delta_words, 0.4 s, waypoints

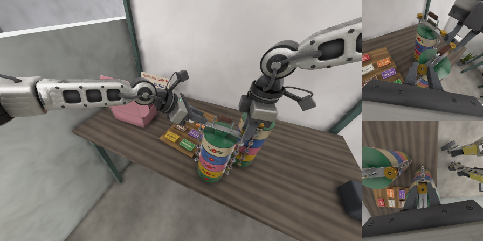R 198 302 285, -1 100 0, -27 0 -96, 23. L 68 300 349, 80 58 18, 22 0 -98, 24. Base. Head 0 42. Camera 604, 0 67 74, 100 0 0

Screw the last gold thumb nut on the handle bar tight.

R right 0 ccw 3 tipright 1 open 11 L right 0 tipaway 0 close 3 B500500500 E499500
